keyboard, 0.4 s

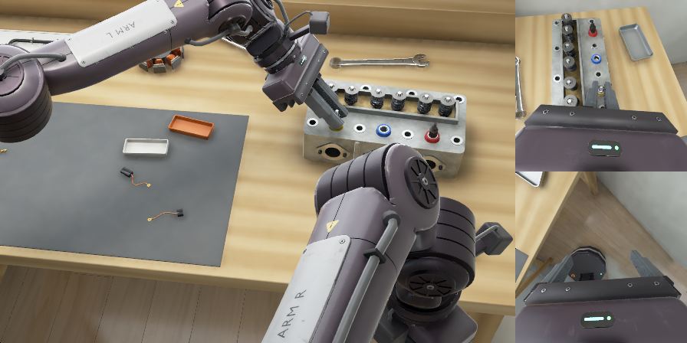R 121 709 302, 0 100 0, 60 0 -80, 110. L 83 791 707, 62 74 -26, -39 0 -92, 11. Camera 875, -4 79 61, 100 4 0

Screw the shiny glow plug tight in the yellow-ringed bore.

L> w1 z13
